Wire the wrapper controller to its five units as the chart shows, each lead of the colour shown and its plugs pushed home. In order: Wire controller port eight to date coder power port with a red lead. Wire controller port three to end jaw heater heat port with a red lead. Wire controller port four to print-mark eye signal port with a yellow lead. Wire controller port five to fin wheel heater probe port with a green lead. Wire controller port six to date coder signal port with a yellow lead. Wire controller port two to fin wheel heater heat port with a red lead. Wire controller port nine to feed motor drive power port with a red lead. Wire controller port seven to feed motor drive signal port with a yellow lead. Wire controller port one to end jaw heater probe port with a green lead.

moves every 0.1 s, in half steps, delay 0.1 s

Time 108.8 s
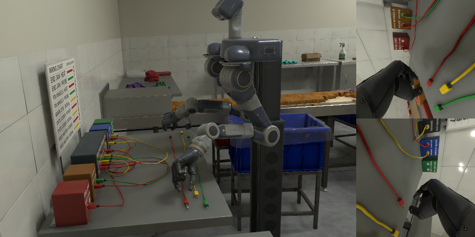C515 R482635706492571570401500488011t515528624i515565625m506543574r490540566l479540559e587610685 L501635519507570429599500511011t515472624i515434626m506457574r490460566l479460559e589612592

R502500504
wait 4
R500500498 L500500498
R500500496
hold
L500500500
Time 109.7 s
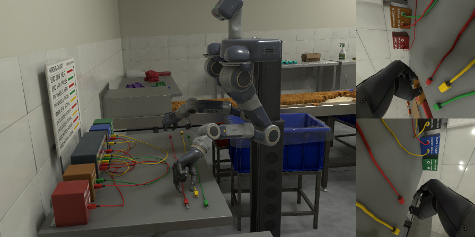C515 R482635707493571570400500490011t515528624i515565625m506543574r490540566l479540559e588610685 L501635519508570429599500511011t515472624i515434626m506457574r490460566l479460559e590612592

hold
hold
R502520500500502498500 L502520500502500500500
R504540500 L502540498
R502540500 L500542498
R502534500 L500534500
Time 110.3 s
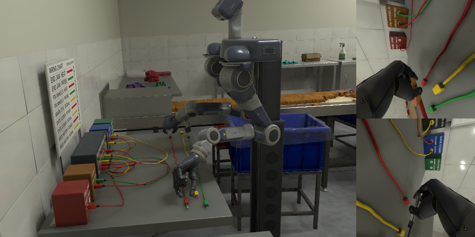C515 R483641707494571570400501491011t515528624i515565625m506543574r490540566l479540559e588609684 L501641518508571430599500511011t515472624i515434626m506457574r490460566l479460559e590611593

R502522500 L500522500500502500500
R502510500 L500510500
R502504500
hold
L502500500
